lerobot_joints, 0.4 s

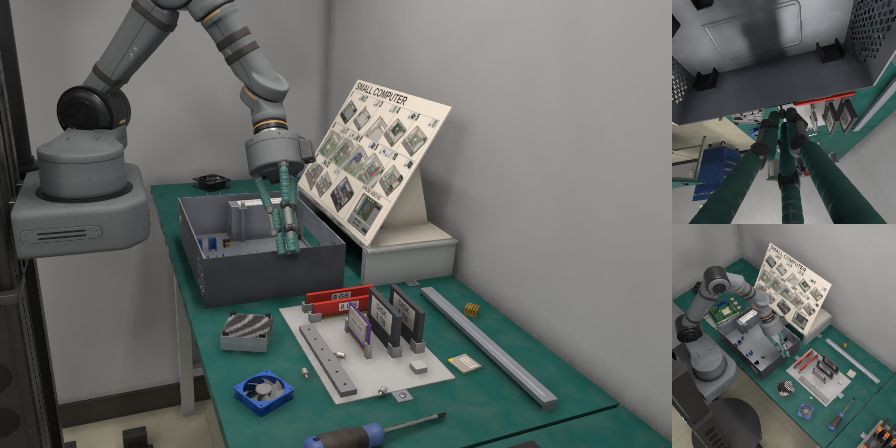R joints -81 106 29 118 -75 41 80, 379 -151 111, 0 -57 -82, 86 41 -29, 11. Torso joints 717. Base. Camera 104 -1002 491, 37 86 -35, 93 -37 5
{"j1.pos": -80.9, "j2.pos": 106.0, "j3.pos": 28.7, "j4.pos": 118.3, "j5.pos": -75.1, "j6.pos": 40.5, "j7.pos": 79.6, "grip.pos": 9, "t1.pos": 717.4, "forward.pos": 0.0, "left.pos": 0.0, "turn_left.pos": 0.0}

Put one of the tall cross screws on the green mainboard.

{"j1.pos": -76.0, "j2.pos": 103.2, "j3.pos": 25.7, "j4.pos": 119.9, "j5.pos": -66.1, "j6.pos": 37.8, "j7.pos": 70.7, "grip.pos": 7, "t1.pos": 717.5, "forward.pos": 0.0, "left.pos": 0.0, "turn_left.pos": 0.0}
